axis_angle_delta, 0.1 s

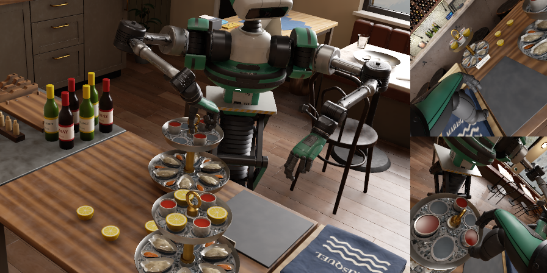R 406 -168 280, 0 0 -100, -60 80 0, 52, tips 15 13 124, 24 80 126, 6 80 126, -10 41 66, -21 39 59. L 542 144 220, -1 1 -100, -65 76 1, 50, tips 15 -14 125, 24 -79 125, 6 -79 125, -10 -40 66, -21 -39 60. Base. Camera 1949 -236 1061, -88 5 -46, 0 100 9

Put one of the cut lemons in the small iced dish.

right position: 0.9 -0.1 0.2; rotation: -0.53 0.08 0.85 3.0; gripper: 6.0; thumb: 0.0 -0.5 0.0; index: 0.0 0.5 0.0; middle: 0.0 0.6 0.0; little: 0.1 0.0 -0.1
left position: 0.0 0.0 0.0; gripper: 5.1; thumb: 0.0 0.0 -0.1; index: 0.0 0.1 0.0; middle: 0.0 0.0 0.0; ring: 0.0 0.1 -0.1; little: 0.0 0.0 0.0
base: 0.0 0.0 0.0
